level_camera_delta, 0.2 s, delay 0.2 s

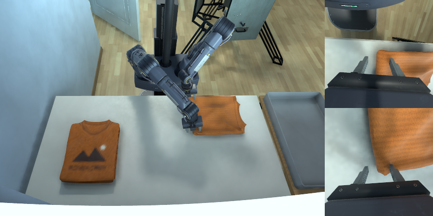R 224 1097 563, 23 97 1, 97 -23 4, 62. L 214 1097 792, 23 97 1, 97 -23 3, 62. Base. Camera 1132, 3 84 55, 100 -3 0

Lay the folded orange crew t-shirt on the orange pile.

R500516500499500501500 L500515501500500500500 B500500500
